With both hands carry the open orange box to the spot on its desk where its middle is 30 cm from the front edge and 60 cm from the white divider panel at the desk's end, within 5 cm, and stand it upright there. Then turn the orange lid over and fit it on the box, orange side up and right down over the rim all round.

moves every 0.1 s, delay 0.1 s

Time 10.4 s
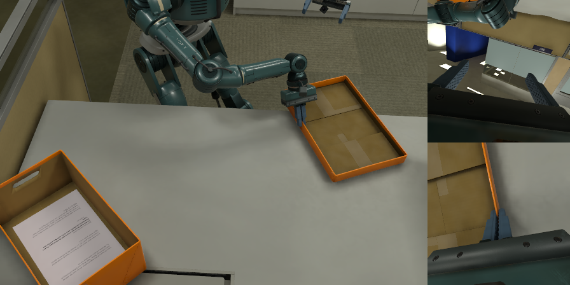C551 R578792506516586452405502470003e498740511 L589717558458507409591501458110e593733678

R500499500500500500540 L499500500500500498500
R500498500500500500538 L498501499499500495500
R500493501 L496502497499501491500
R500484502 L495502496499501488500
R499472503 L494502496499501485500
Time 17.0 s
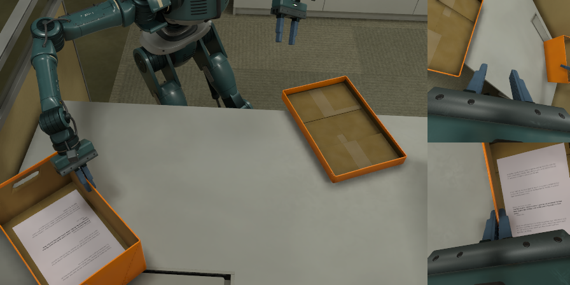C551 R416767424533587463425500434003e382706517 L559730539489571430415457469044e607727629

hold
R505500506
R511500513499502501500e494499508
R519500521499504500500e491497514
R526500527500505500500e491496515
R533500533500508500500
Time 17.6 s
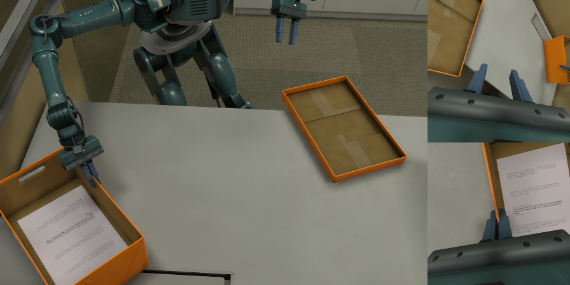C551 R422767430531586460422499438005e379705522 L559730539489571430415457469044e607727629

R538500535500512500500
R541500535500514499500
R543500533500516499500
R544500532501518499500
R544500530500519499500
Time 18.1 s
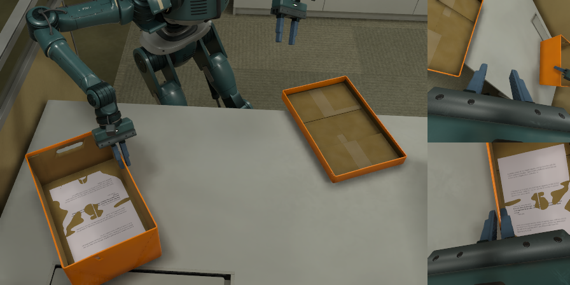C551 R443767448520586454409499458010e379702522 L559730539490571430415457469044e607727629

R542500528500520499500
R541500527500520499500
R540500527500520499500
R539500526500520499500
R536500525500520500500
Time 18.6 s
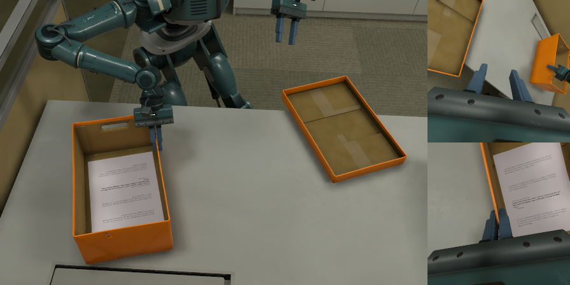C551 R464767462504586450400500491003e392711505 L559730539490571430415457469044e607727629

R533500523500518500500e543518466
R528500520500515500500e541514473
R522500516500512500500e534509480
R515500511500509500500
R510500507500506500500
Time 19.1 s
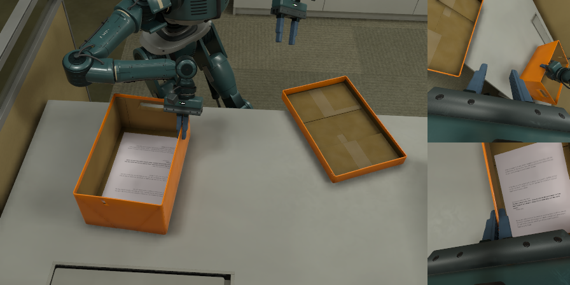C551 R479767472490587451402500520003e411717491 L559730539490571430415457469044e607728629

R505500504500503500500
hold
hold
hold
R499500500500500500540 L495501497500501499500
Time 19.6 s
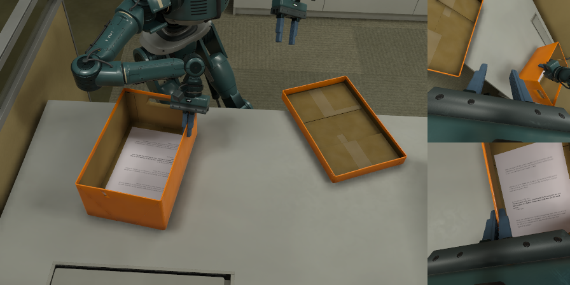C551 R481767473488586451403500523003e414718490 L559730539489571430415457469044e607728629

R500499500 L489503493500503498500
R500493501 L481504487500504497500
R501485503 L475506483500505496500
R501473505 L468507478499507494500
R499465505 L463508475499508493500
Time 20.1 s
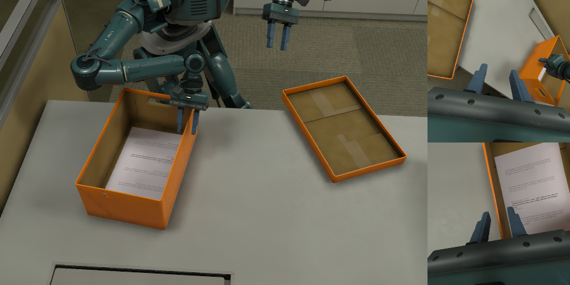C551 R481761475488586451403500523042e414717490 L549732532488571431410462476044e604728615

R486464500 L460509474500509493500
R471469492 L459508474500509493500
R459482484 L458509474499509493500
R453494479 L459509474499509493500
R450501477500500501500 L460509473499509493500e474493462
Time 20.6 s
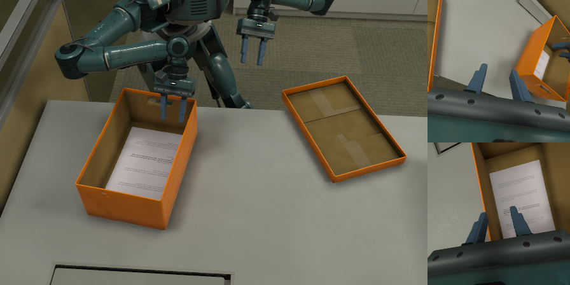C551 R466749470489587451403500523043e398711499 L527737519487572432404474492044e593728592

R450501477 L460508473499508493500e473491464
R450501477 L460508474499509493500
R450501476 L460509474500509493500
R450501476500499500500 L460509474499509493500
R451501477e480494533 L460509474499509493500
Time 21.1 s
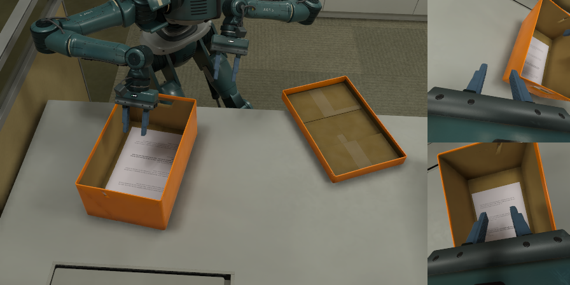C551 R440749458489587452403500523043e380705520 L506742505486573434401488507044e577724575

R452501478e484497529 L462508475499508493500
R455501479e488497524 L466507478500507494500
R460500481e493497516 L471506481500507495500
R467500485e495498512 L477505484499506496500
R476500489e496499509 L483504488499504498500
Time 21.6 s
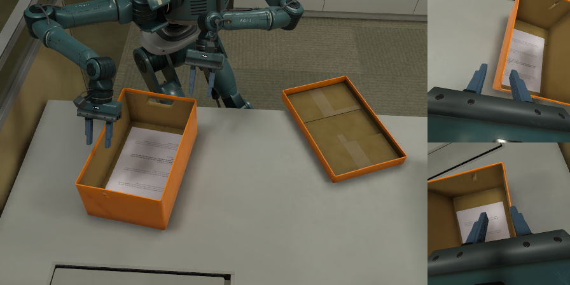C551 R418750448489587451403501523043e374703531 L489746494485574435402498520044e562720566

R484500493 L488503493500502499500
R492499496 L494500496500501499500
R497500499500500501500 L498500499
hold
hold
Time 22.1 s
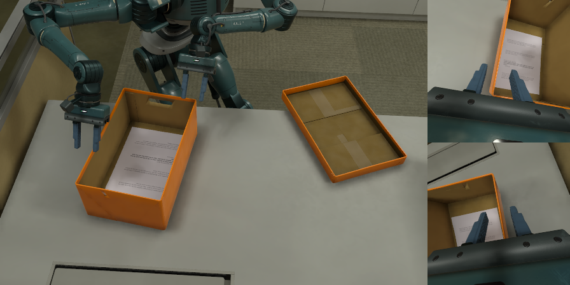C551 R413750446489587451403500522043e374703532 L486746492485574435403500522044e558720564

R500506499 L500506498
R500514497 L499514497
R499522494 L499523494
R498527493 L498529493
R498529494 L498530493
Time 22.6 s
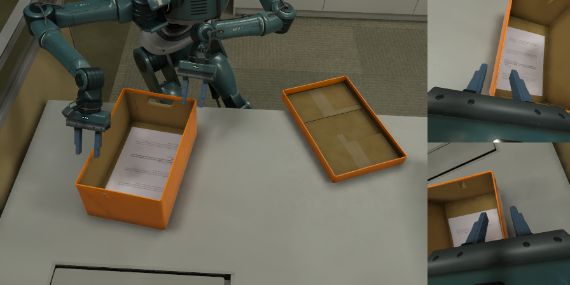C551 R413758444488587451403500523043e375703531 L486755490485575435403500522044e557724564

R498527494500500499489 L498527494500501500488
R499521495 L499521495
R499515497 L500515496e498504500
R500508499 L500508498
hold
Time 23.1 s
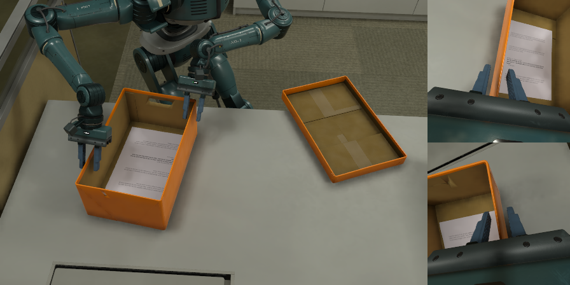C551 R412768442489587451403500523032e376703528 L485765487485575435403500523032e556729565

hold
R500499500500500500486 L500500500500500500486
hold
hold
hold
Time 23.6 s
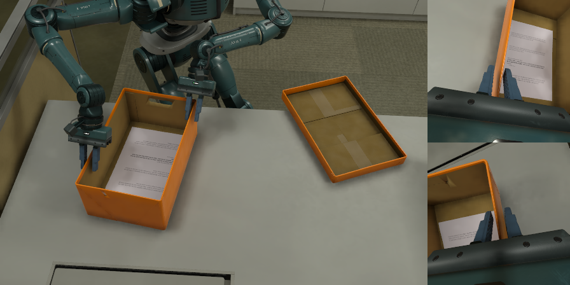C551 R412768442489587451403500523018e376703528 L485765487485575435403500523018e556729565

R500500500500500500482 L500500500500500500482
hold
hold
hold
hold
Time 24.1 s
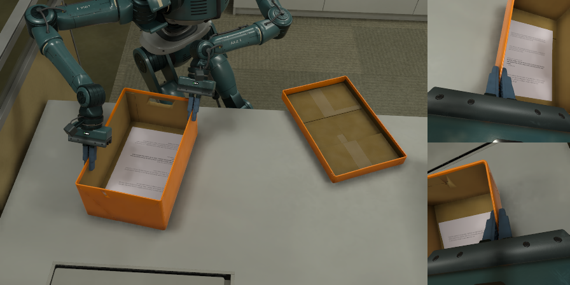C551 R412768442489587451403501523003e376703528 L485765487485574435403500523003e556729565

hold
R500499500 L500499500
R500494500 L500494500
R500488500 L500488500
R500481500 L500481500
R500478500 L500478500
R500480500 L500480500
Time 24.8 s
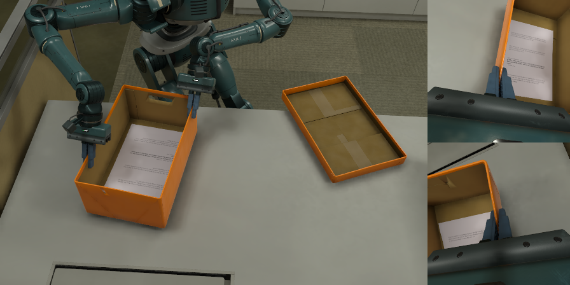C551 R412762442489587452403500523003e375703529 L485759487485575435403500523003e556725564

R500486500e499502502 L501486500
R500492500e500504500 L501492500
L500497500
hold
hold
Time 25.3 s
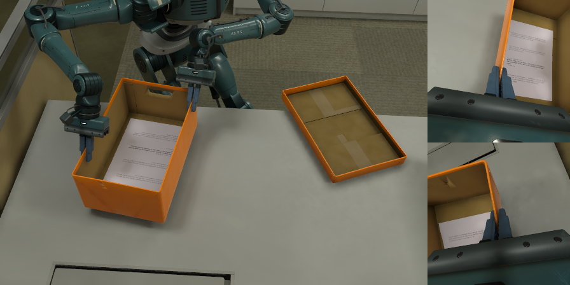C551 R412757442489587452403501523003e375704530 L485754488485575435403500523003e556724564

R508500498500498500500 L506500501500499500500
R517500496500497500500 L513500503499497500500
R529499493500495500500 L522499504499495500500
R538499491500493500500 L528499505500494500500
R547500489500492500500 L535499506500493500500e524497510
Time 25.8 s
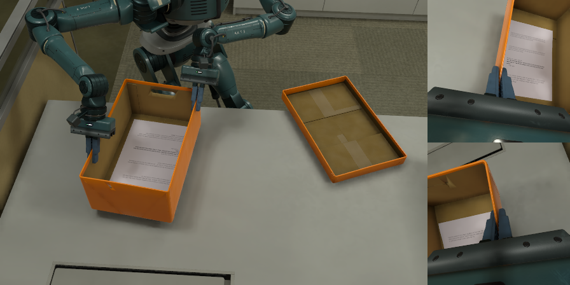C551 R420757440491587451402501519003e378705522 L491754489488574434402500518003e561724566

R553500488500491500500 L539499507500492500500
R555499488500491500500 L540499507500492500500
R556498488499491500500 L539498506500492500500
R556499488499491500500 L539499506500492500500
R556499489499491500500 L538499506500492500500
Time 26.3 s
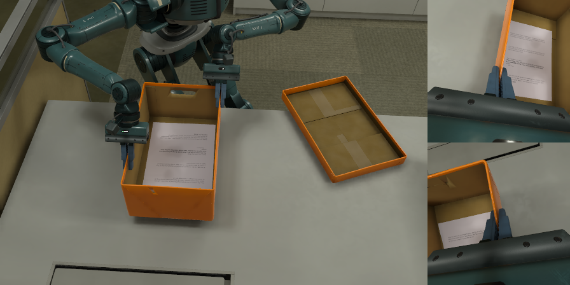C551 R448757433498587451400500505003e392710505 L511754492497574433400500504003e574724573

R555499489499491500500 L537499506500492500500
R556498489499491499500 L537499505500491500500
R556498490499491500500e538504476 L537499505500491500500
R557499490499491500500 L537499505500492500500
R556498491499491500500 L536499504500492500500e516495514
